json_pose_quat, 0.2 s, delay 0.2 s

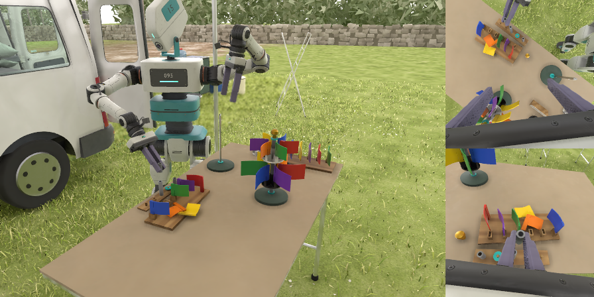R 631 62 930, 37 60 -71, 86 -51 1, 16. L 481 345 1216, 7 -19 -98, -93 -36 0, 128. Base. Camera 1844 446 1527, -92 -9 -38, -9 100 -1
{"right": {"position": [0.631, 0.062, 0.930], "rotation": [0.185, -0.804, -0.456, -0.333], "gripper": 0.016}, "left": {"position": [0.481, 0.345, 1.216], "rotation": [0.058, 0.821, -0.562, 0.083], "gripper": 0.128}, "base": [0.000, 0.000, 0.000]}

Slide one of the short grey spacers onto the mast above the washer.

{"right": {"position": [0.554, 0.113, 0.979], "rotation": [0.220, -0.756, -0.531, -0.314], "gripper": 0.000}}
